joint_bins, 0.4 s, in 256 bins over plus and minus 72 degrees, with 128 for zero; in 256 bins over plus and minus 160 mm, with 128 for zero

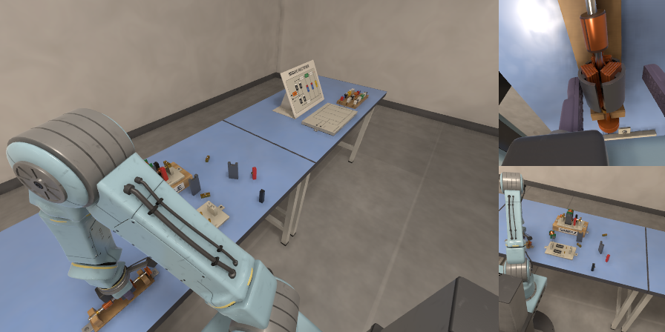R joints -23 33 5 131 -15 18 -58, 398 170 799, 0 0 -100, 100 0 0, 58. Torso joints 460. Base. Camera -4 121 1457, 50 -57 -65, -75 -66 0

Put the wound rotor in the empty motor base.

128 128 128 128 128 128 128 0 128 128 128 128
